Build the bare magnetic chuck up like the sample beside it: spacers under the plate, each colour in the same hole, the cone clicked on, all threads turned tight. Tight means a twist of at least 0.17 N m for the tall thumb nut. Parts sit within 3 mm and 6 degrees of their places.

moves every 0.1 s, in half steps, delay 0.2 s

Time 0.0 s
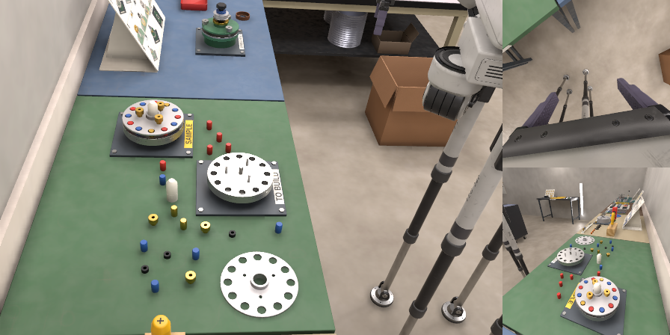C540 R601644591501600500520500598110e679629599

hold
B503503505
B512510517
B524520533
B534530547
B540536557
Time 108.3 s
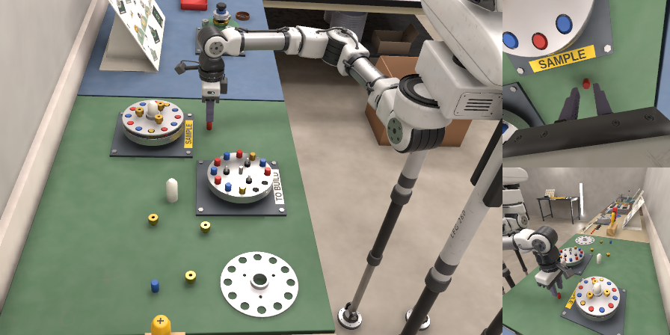C540 R484703544501600499493501600027e570652569

R500520500
hold
R500504500
hold
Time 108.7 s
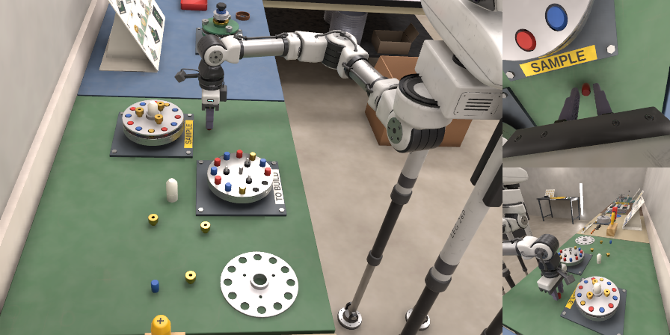C540 R484708544501600499493501600027e570655569

R501500498500500500473
hold
R500500500
hold
hold
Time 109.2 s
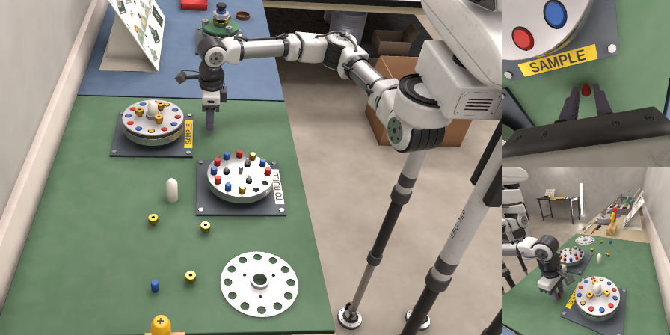C540 R485709544501600499493501600027e571655569

hold
hold
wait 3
R500486500
R502470497
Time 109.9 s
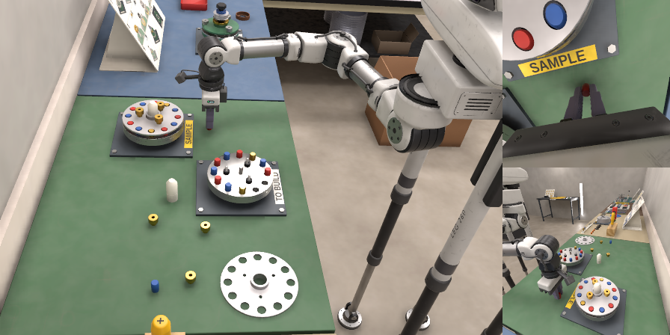C540 R484709544501600499493501600014e571655569

R505450489
R510436475500502500500
R521434449500506500500e502460497
R533446423500508500500
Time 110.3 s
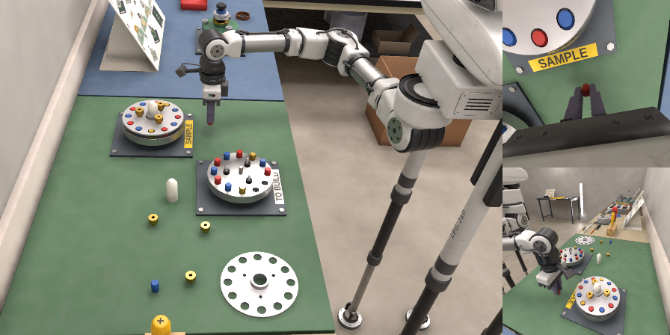C540 R485702543500600499493501600014e571653569

R541464407501510498500
R544476400501510498500e492482494
R544484397498510499500e488480492
R544484397498510499500e485478490
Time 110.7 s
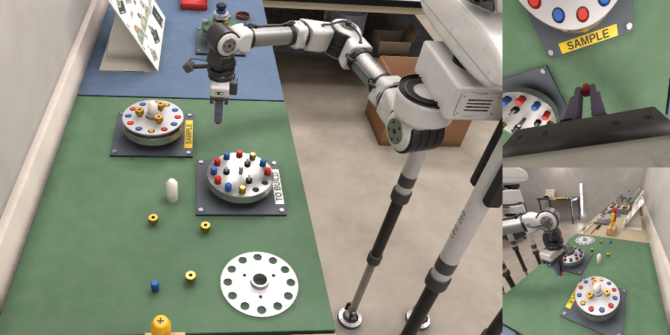C540 R492692527501600501499499600014e571646569

R545484398498510499500e477478484
R547484396498510499500
R545482395498510499500
R545482395500510500500e460474473
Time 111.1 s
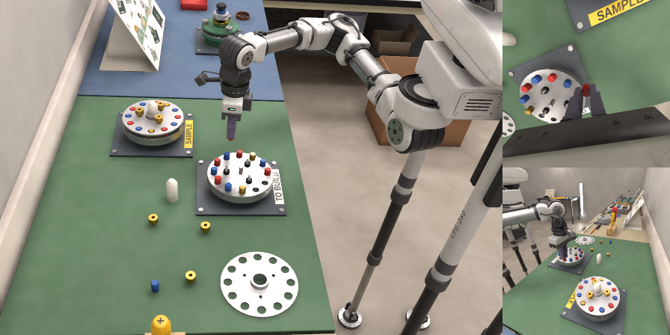C540 R502688505501600501506499600014e567641566

R544484397500510500500e458466466
R544488400498510499500e455470462
R539504411498510499500e456482465
R531524429498508499500e461494469
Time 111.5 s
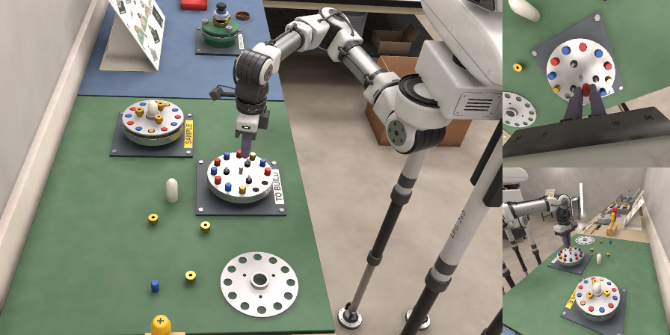C540 R511685484501600501514499599015e559636560

R522540454
R511544473500502500500
R504536491
R502526497
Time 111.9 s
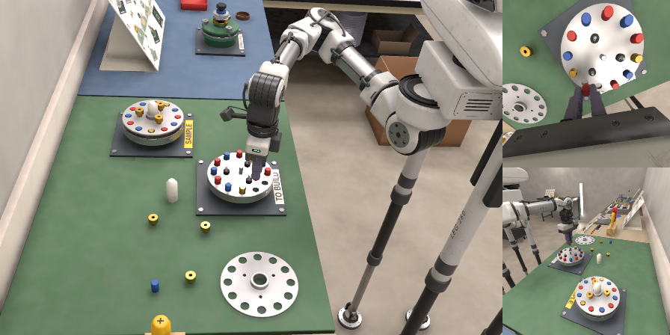C540 R517690471501600501519499598015e551634554

R500516500
R500508500
hold
hold
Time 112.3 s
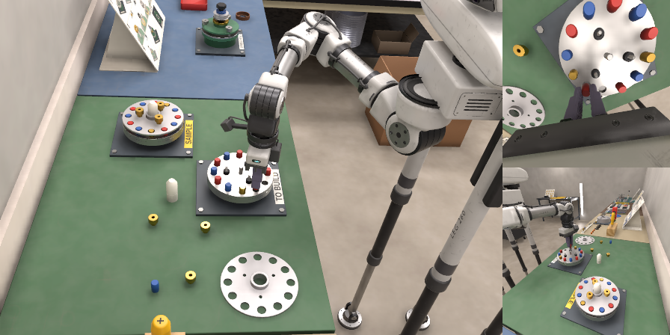C540 R518695470501600501519498598015e550636554

hold
R500502500
R500504500
R500506500
R500510500
R500512500
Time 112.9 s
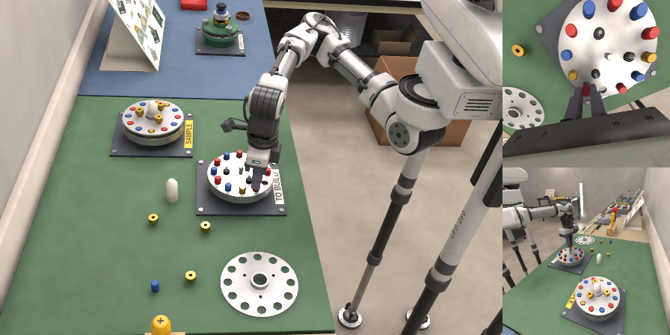C540 R518696470501600501519498598015e549637554

R500512500
R500510500
R500508500
R500506500500500500512
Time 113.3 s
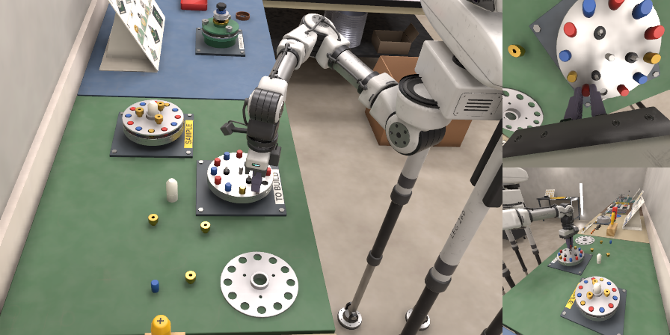C540 R518698470501600501519498598015e549638554

hold
hold
hold
hold
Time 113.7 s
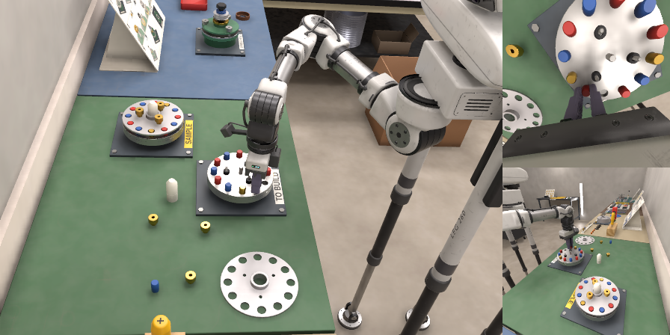C540 R518699470501600501519499598015e549639554

hold
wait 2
R498488499
R497476498
R490462486500498500500e492478487
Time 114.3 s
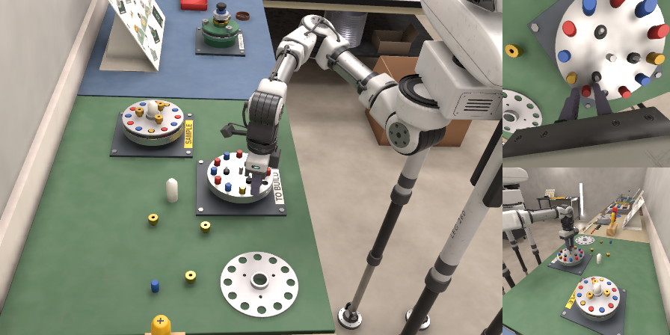C540 R518699470501600501519499598027e549639554

R480458472498494499500e479476474
R463470451500488500500e457486456
R449488433500484500500e441496438
R439500419500482500500e433502425
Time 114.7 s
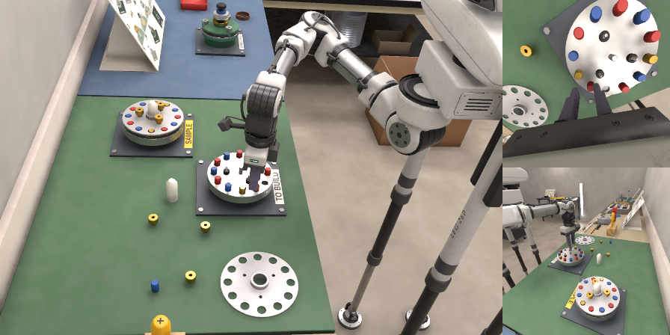C540 R516693468501600501517499599027e547635551

R435506417499482502500e436506420
R435508414499482502500e439510415
R435508414499480502500e445512414
R435508414499480502500e450514410
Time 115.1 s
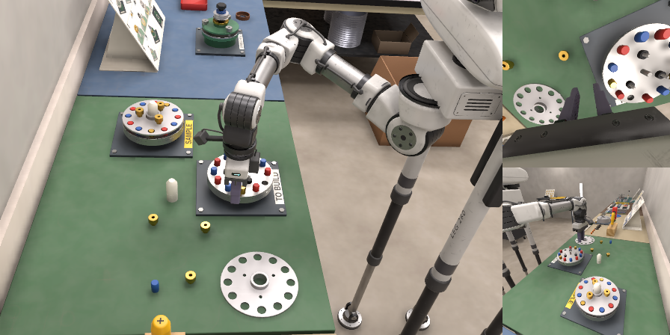C540 R504691452501600501505499600027e534635536

R434508416499480502500e455516406
R434508416499480502500e462512404
R434510416499480502500
R435508414499482502500
